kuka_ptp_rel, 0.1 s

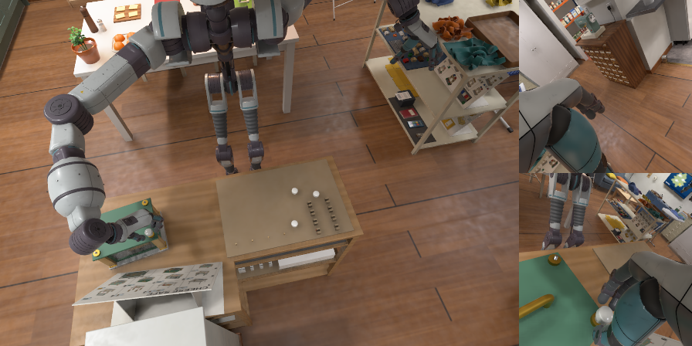R joints 107 47 -93 67 125 -94 -111, 747 -344 186, 2 1 -100, -63 78 0, 34, tips 21 31 153, 33 85 155, 9 85 155. L joints 88 136 -63 128 74 -72 69, 268 740 408, -1 1 -100, -38 -92 -1, 119, tips 22 14 152, 30 -130 154, 6 -130 154. Torso joints 489. Base. Camera 1173 58 1210, -52 3 -86, 12 99 -4

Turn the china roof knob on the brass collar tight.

R: PTP_REL {A1 -0.01, A2 -0.17, A3 -0.01, A4 -0.17, A5 -0.02, A6 -0.03, A7 0.03}
R: GRIP(33.8)
L: PTP_REL {A1 -0.07, A2 -0.17, A3 -0.08, A4 -0.18, A5 -0.05, A6 0.04, A7 -0.01}
